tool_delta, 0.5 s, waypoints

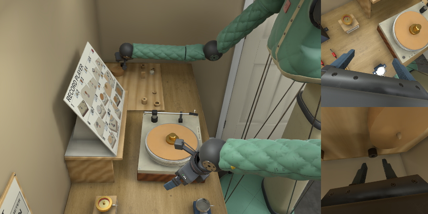R -213 908 1637, -22 69 69, -95 1 -31, 44. L 92 740 584, -36 87 34, 69 0 73, 110. Base. Camera 1790, 2 62 79, 100 -4 0

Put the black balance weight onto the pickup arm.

R521500528499499500500 L501500500 B500500500
